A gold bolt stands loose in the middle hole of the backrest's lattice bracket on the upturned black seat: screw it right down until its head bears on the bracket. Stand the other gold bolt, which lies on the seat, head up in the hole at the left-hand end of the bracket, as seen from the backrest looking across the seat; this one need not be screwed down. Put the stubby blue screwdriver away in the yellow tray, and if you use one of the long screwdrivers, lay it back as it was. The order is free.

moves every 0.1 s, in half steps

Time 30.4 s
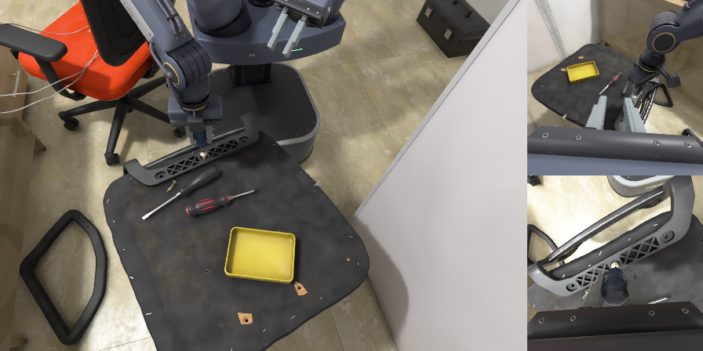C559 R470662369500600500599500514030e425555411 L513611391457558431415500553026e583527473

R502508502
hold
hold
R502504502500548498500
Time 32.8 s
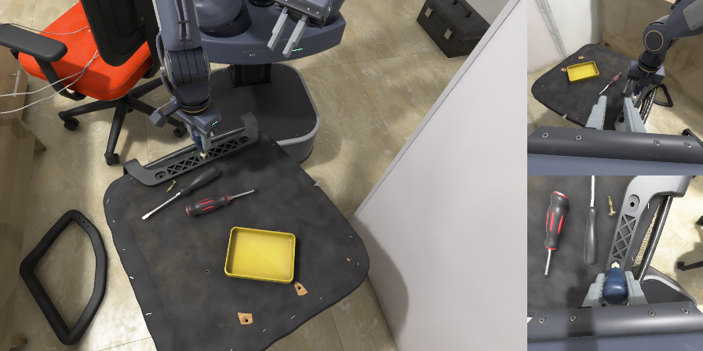C559 R470662368500600499429501571030e457541414 L513611391457557430415500553026e583527473

R499504506502616500500
R502504504502616500500
R502504504502618500500
R502504504500618500500e538502499
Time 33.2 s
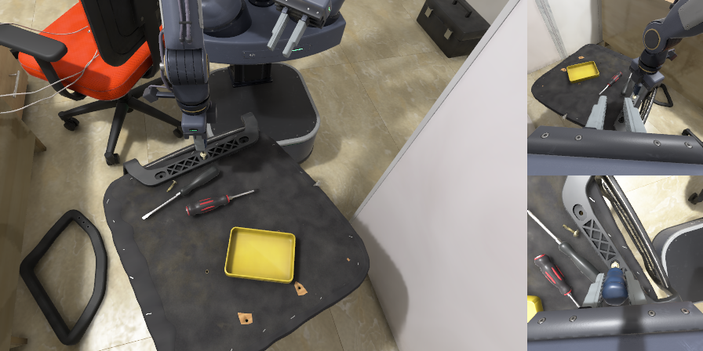C559 R470662368500600500506500600030e466540415 L513611391457557430415500553026e583527473

R501504506500616500500
R501504506500618498500
R502504504500618498500
R502504504502618500500
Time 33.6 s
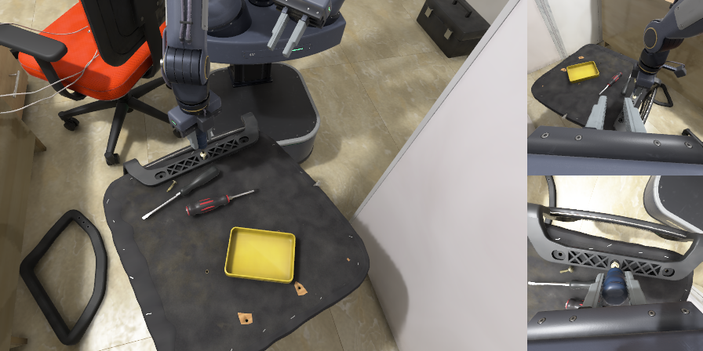C559 R470662369500600499577500563030e474540415 L513611391457557431415500553026e583527472

R502504504502610500500
R500498504500570500500
R500492504500522500500
R500490502500460500500
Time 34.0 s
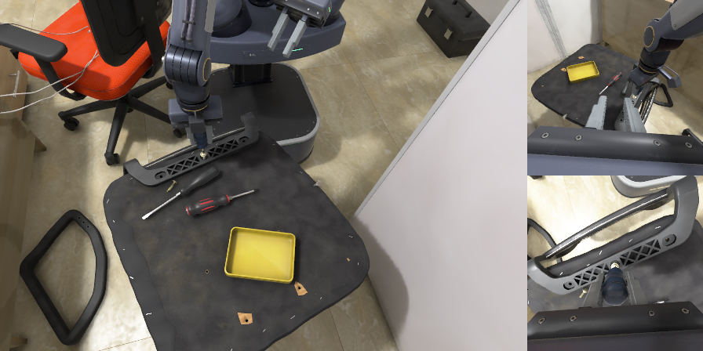C559 R470662369500600500598500518030e481541416 L513611391457557431415500553026e583527472

R500492500500412500500
R498498500500392500500
R498498500500388500500
R500498500500384500500
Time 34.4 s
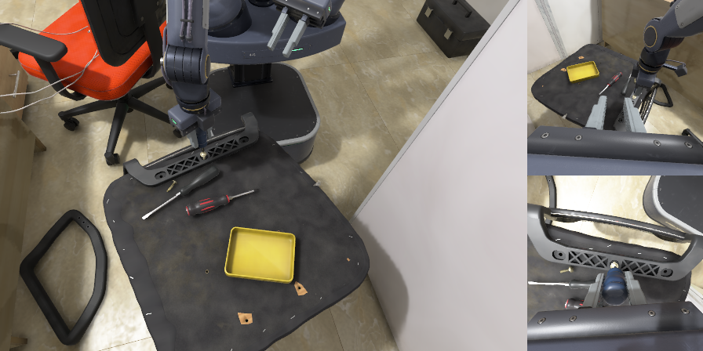C559 R470661369500600500562500578030e473540416 L513611391457557431415500553026e583527473

R500498500500386500500
R500498500500386500500
R500498500500388500500
R500498500500388500500
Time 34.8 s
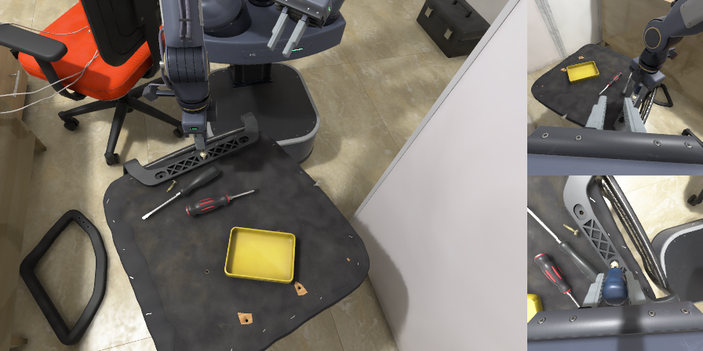C559 R470661369500600500483500599030e464539415 L513611391457557431415500553026e583527472

R500498500500386500500
R500498500500386500500e452508496
R502498500500384500500
R502498500500386500500
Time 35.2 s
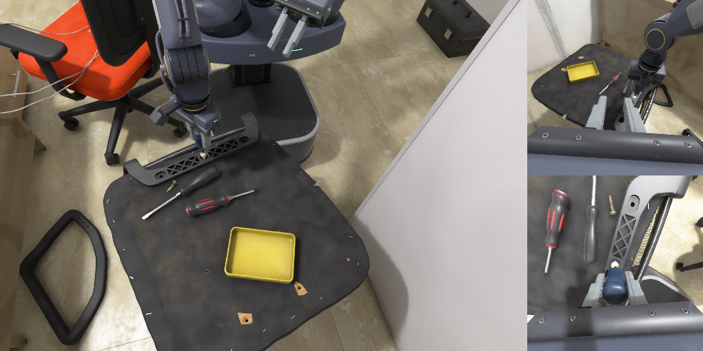C559 R470661369500600500415500553030e454541414 L513611391457558431415500553026e583528473

R502498502500388500500
R502500502500384500500
R500498502500386500500
R500498502500386500500
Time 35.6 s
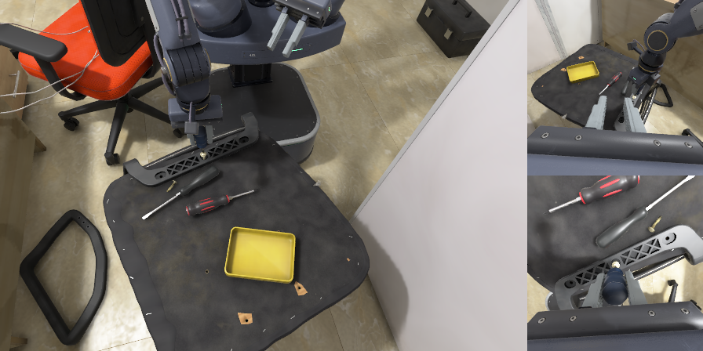C559 R470661369500600500404500473030e447543414 L513611391457557431415500553026e583528473

R502498502500386500500
R502498502500388502500
R502498502500386502500
R500500502500384500500
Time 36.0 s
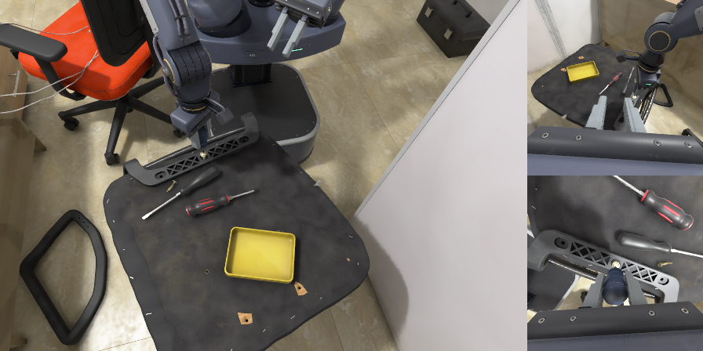C559 R470661369500600500455500411030e441545413 L513611391457557431415500553026e583528473

R500500502500384500500
R500498502500386500500
R502498502500384500500
R500498502500386500500
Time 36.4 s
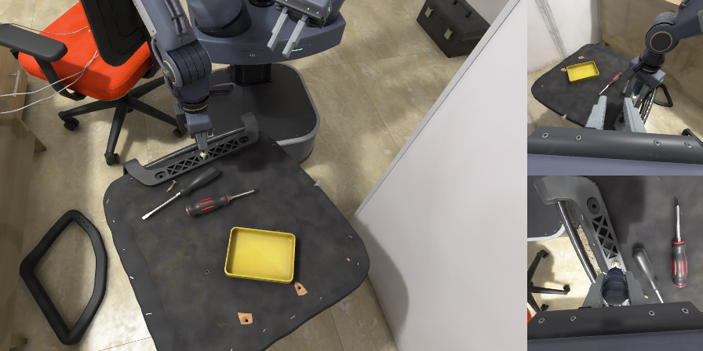C559 R470661369500600500537500407030e435548413 L513611391457557431415500553026e583528473

R500498502500388500500
R500498504500384500500
R500500502500384500500
R500500502500388500500e470522496
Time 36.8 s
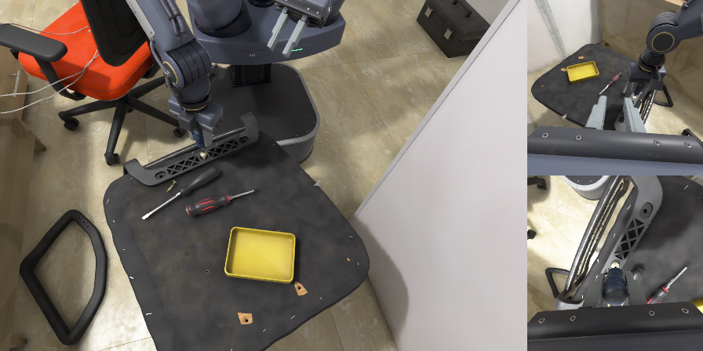C559 R470661369500600500594500465030e430551412 L513611391457557431415500553026e583528473

R500500502500394500500
R500504502500432500500
R500510500500474500500
hold
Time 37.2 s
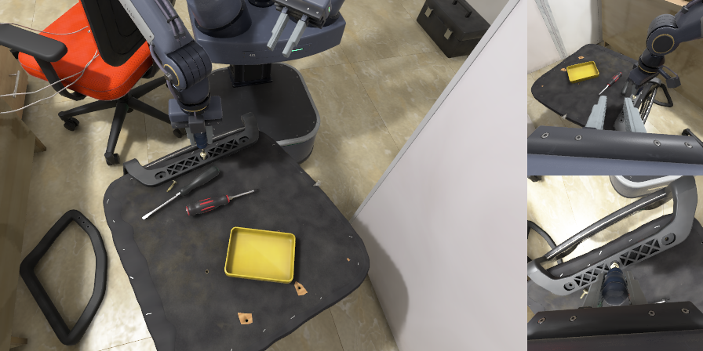C559 R470662369500600500599500516030e426555411 L513611391457557431415500553026e583528473

R500504502
hold
hold
R500504502498548500500
R500504502498594500500
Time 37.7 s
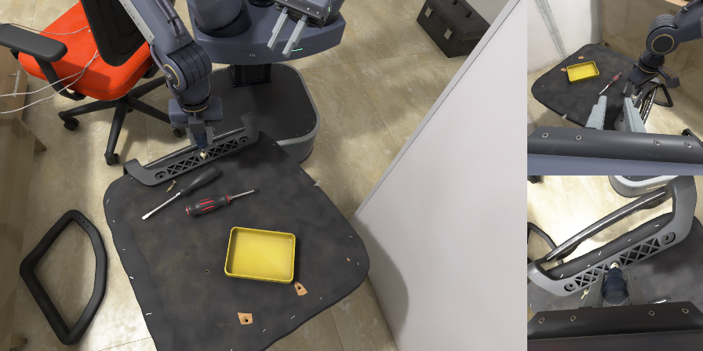C559 R470662369500600500600500505030e427554411 L513611391457557431415500553026e583528473

R500504502500616500500
R500506500500618500500
R500506502500618500500
R500506502500616500500
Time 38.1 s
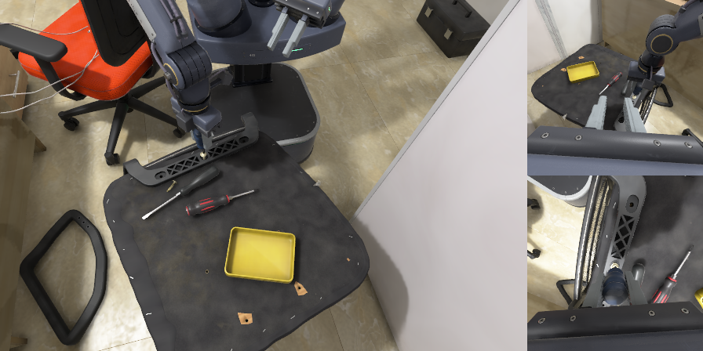C559 R470662369500600499570499429030e432550412 L513611391457557430415500553026e583528473

R500506502502616500500
R500506502502618500500
R500506502502618500500e527490497
R500506504500616500500
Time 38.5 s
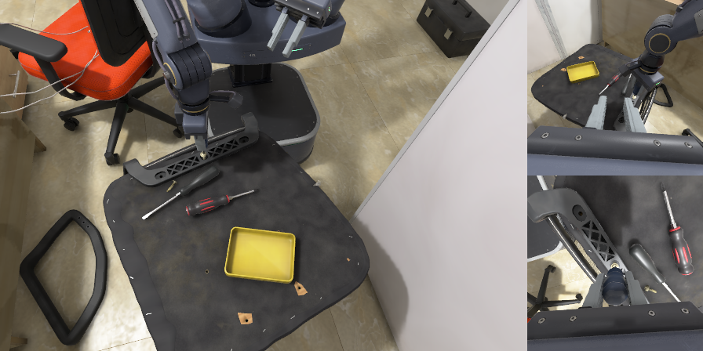C559 R470662368500600499495499400030e438547412 L513611391457557430415500553026e583528473

R500506504500618500500
R500506504502618500500
R500506504502618498500
R500506504502618498500
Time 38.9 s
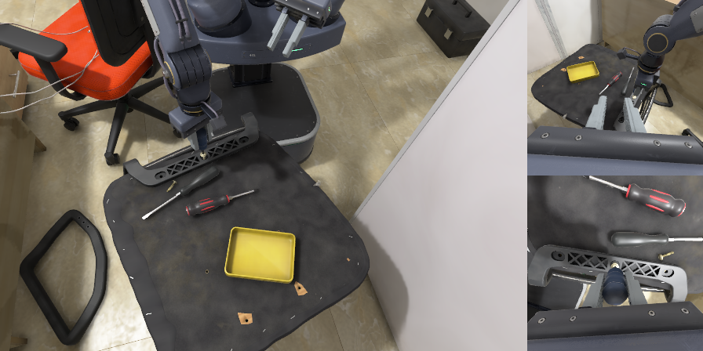C559 R470662368500600499422499437030e445544413 L513611391457558431415500553026e583528473

R500506504502618498500
R499506506502616498500
R501506506500614500500
R501506506500618500500
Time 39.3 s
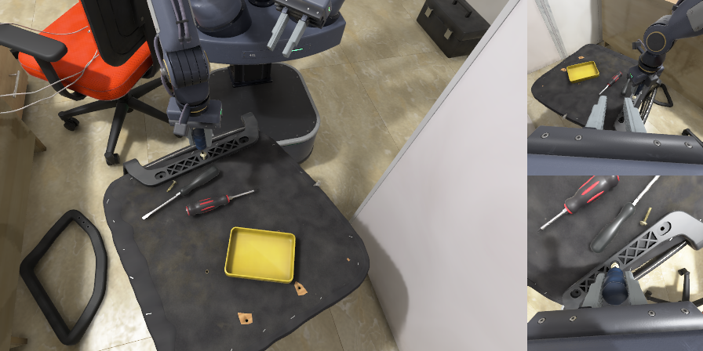C559 R470662368500600499401500515030e452542413 L513611391457557430415500553026e583528473

R502506504502620498500
R502506504502616498500e531498496
R502506504500616498500
R502506504500618498500
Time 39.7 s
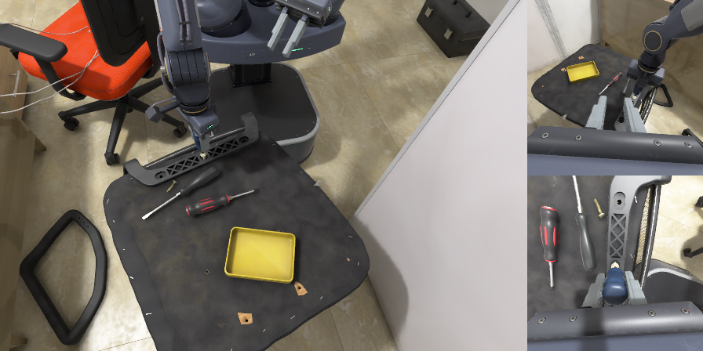C559 R470663368499600500445500583030e459541414 L513611391457557430415500553026e583527472

R502506504500618498500
R502506504500616500500
R502506504500616500500
R502506504500616498500
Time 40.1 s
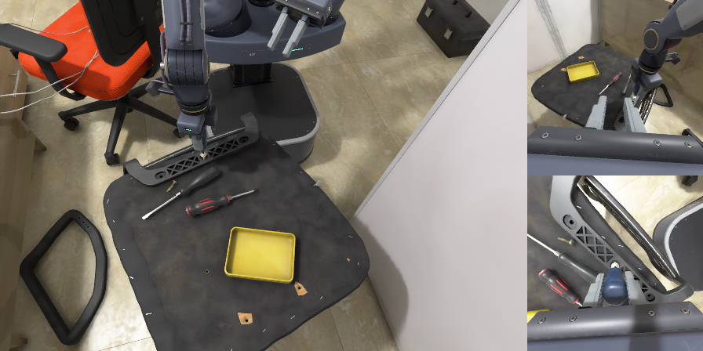C559 R470663369500600500526500597030e469540414 L513611391457557431415500553026e583527472

R502506504500616498500
R502506504500616500500
R502506504500618500500
R502504504500610500500
